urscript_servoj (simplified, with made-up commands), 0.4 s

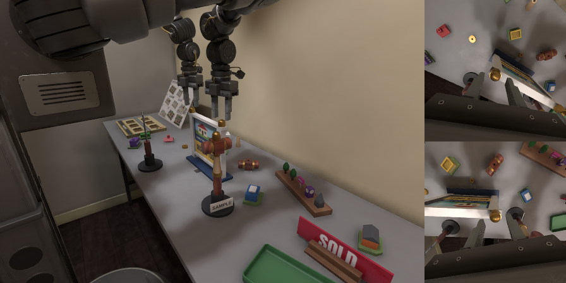R joints 104 12 -110 103 -71 10 169, 496 -95 267, 0 0 -100, 19 -98 0, 45. L joints 116 11 -132 103 -49 17 -168, 517 136 268, 0 0 -100, 23 -97 0, 46. Torso joints 813. Camera 15 -683 489, 55 74 -39, 80 -61 -3
right: servoj([1.8231, 0.2178, -1.9191, 1.7915, -1.2329, 0.1791, 2.9449])
right: rq_move(150)
left: servoj([2.0251, 0.1954, -2.2991, 1.8052, -0.8629, 0.2990, -2.9308])
left: rq_move(149)
set_torso([0.813])

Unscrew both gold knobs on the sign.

right: servoj([1.6981, 0.2347, -1.8020, 1.7552, -1.3513, 0.0894, 3.0049])
left: servoj([2.0868, 0.0658, -2.5508, 1.8125, -0.5663, 0.3154, -3.0077])
set_torso([0.812])
